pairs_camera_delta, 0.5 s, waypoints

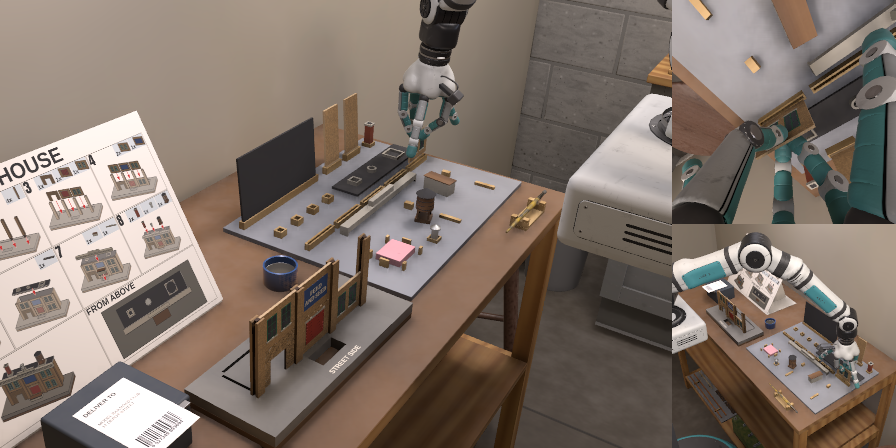R 164 -181 1563, -12 84 53, -85 -37 39, 1, tips 0 -7 146, 103 -33 138, 6 7 147, -6 7 147, -100 -32 140. Base. Camera 690, 4 -87 -49

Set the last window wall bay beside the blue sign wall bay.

position x=+0 y=-7 z=-4 rotation rx=-0.1 ry=+0.0 rz=+0.0 grip=-1 thumb thumb_x=+0 thumb_y=+11 thumb_z=-7 index index_x=-3 index_y=+1 index_z=+2 middle middle_x=-9 middle_y=-11 middle_z=-9 ring ring_x=+9 ring_y=-11 ring_z=-9 little little_x=+0 little_y=-1 little_z=+0 | base forward=+0 left=+0 turn_left=+0.0
